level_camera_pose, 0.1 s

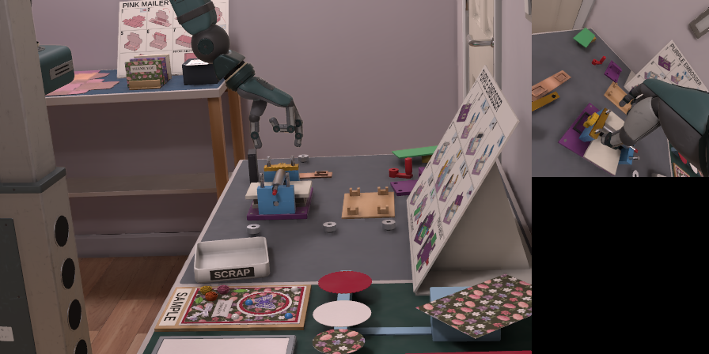R -12 465 1722, 1 100 -4, 99 -2 -16, 43, tips 15 7 124, 15 87 126, 6 43 74. Base. Camera 591, -2 30 95, 100 8 0
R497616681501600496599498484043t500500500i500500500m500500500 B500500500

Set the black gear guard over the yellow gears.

R495616676503600500597497474037t500510499i501491499m500500499
